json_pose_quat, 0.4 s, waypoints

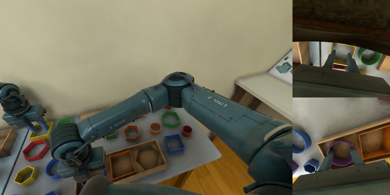R 306 91 35, 1 1 -100, -8 -100 -1, 53. L 562 302 35, 3 -1 -100, -9 -100 0, 35. Base. Camera 109 -27 501, 71 -24 -66, -32 -95 0
{"right": {"position": [0.306, 0.091, 0.035], "rotation": [0.004, -0.999, 0.042, -0.004], "gripper": 0.053}, "left": {"position": [0.562, 0.302, 0.035], "rotation": [0.003, 0.999, -0.046, 0.017], "gripper": 0.035}, "base": [0.000, 0.000, 0.000]}

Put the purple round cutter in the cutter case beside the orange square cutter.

{"right": {"position": [0.307, 0.091, 0.029], "rotation": [0.009, -0.999, 0.039, 0.000], "gripper": 0.044}, "left": {"position": [0.562, 0.302, 0.024]}, "base": [-0.001, 0.000, 0.000]}
